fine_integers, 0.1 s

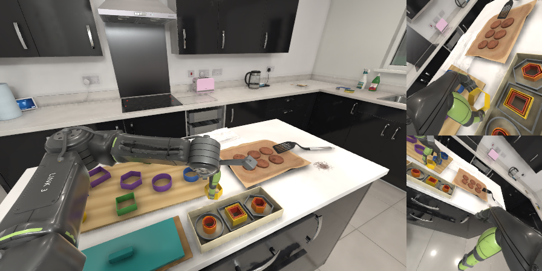R 449 -230 1197, 0 0 -100, 76 65 0, 96, tips 15 -12 123, 21 106 124, 4 106 125, -13 107 122, -28 104 102. L 469 234 1041, 1 0 -100, -91 -41 -1, 47, tips 15 -15 124, 24 -77 125, 7 -77 125, -10 -42 56, -22 -42 51. Base. Camera 102 47 1441, 76 46 -46, 52 -86 0
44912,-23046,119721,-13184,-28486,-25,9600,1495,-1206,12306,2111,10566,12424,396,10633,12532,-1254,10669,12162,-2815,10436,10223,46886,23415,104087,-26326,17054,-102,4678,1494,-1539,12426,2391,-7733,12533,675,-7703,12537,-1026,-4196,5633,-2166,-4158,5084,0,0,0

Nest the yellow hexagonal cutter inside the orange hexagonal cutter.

44898,-23047,119740,-13182,-28487,-49,9600,1492,-1200,12307,2112,10562,12425,393,10631,12533,-1256,10666,12164,-2816,10434,10224,49457,18770,104077,-26376,17069,-211,3196,1564,-2407,12346,2345,-7400,12435,657,-7167,12435,-1048,-4218,5615,-2122,-4159,5071,-19,-2,0
